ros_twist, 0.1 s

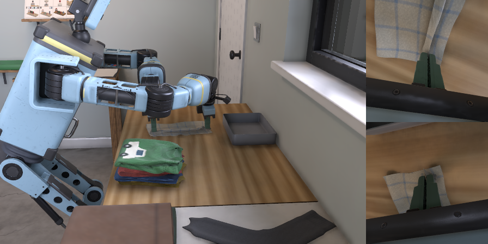R 631 -72 31, 9 25 -96, -4 -97 -26, 2. L 398 -67 31, 5 21 -98, -3 -98 -21, 2. Base. Camera 268 -1474 602, 17 92 -36, 98 -18 0

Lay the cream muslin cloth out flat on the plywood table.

right_twist: {linear: {x: -0.008, y: 0.002, z: -0.007}, angular: {x: 0.00, y: 0.00, z: 0.00}}
right_gripper: {position: 0.002}
left_twist: {linear: {x: -0.003, y: -0.005, z: -0.014}, angular: {x: 0.00, y: 0.00, z: 0.09}}
left_gripper: {position: 0.004}
cmd_vel: {linear: {x: 0.000, y: 0.000}, angular: {z: 0.00}}
